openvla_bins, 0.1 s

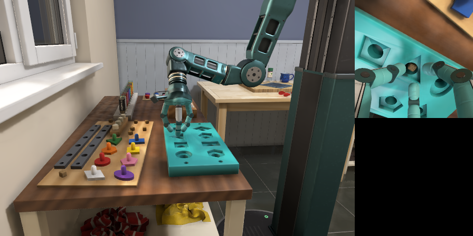R 0 38 835, -1 95 30, -8 -30 95, 31, tips 0 -23 152, 21 12 152, -21 12 152. Base. Camera 1154, 1 -95 -31

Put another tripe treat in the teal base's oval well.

120 123 140 128 137 131 53 128 128 128 128 128 128 128 128 128 128 128 128
